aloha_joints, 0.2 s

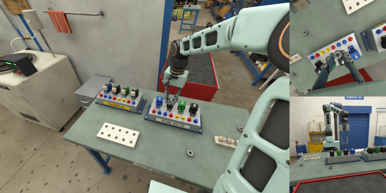R joints 10 21 36 102 -13 62 -138, 466 152 184, -1 0 -100, 20 98 0, 30. Torso joints 399. Base. Head 17 44. Camera -1 159 640, 69 21 -69, 29 -96 0
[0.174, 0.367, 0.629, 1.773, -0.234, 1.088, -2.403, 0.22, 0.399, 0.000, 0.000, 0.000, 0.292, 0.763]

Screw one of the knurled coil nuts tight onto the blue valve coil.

[0.109, 0.472, 0.649, 1.615, -0.301, 1.159, -2.484, 0.14, 0.399, 0.000, 0.000, 0.000, 0.292, 0.763]
